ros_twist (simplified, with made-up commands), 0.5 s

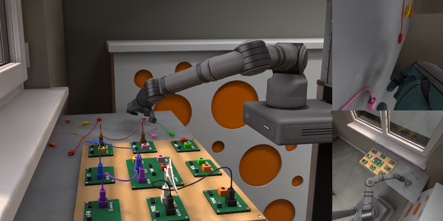R 535 -157 824, -38 -71 -59, 88 -48 1, 12, tips 14 22 91, 14 57 92, 5 37 62. Base. Camera 660 1149 1133, -16 -96 -22, -99 16 -1

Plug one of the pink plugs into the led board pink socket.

twist: {linear: {x: -0.017, y: -0.043, z: -0.032}, angular: {x: 0.00, y: 0.02, z: -0.21}}
gripper: {position: 0.013}
thumb: {thumb_x: 0.000, thumb_y: 0.000, thumb_z: 0.000}
index: {index_x: 0.000, index_y: 0.000, index_z: 0.000}
middle: {middle_x: 0.000, middle_y: 0.000, middle_z: 0.000}
cmd_vel: {linear: {x: 0.000, y: 0.000}, angular: {z: 0.000}}
